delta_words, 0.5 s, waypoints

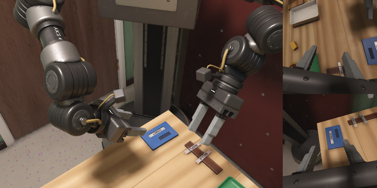R -18 560 470, 62 64 44, 58 0 -81, 60. L 144 519 406, -43 77 -47, -26 39 88, 60. Camera 668, 0 69 72, 100 0 0

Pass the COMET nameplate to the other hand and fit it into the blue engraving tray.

done
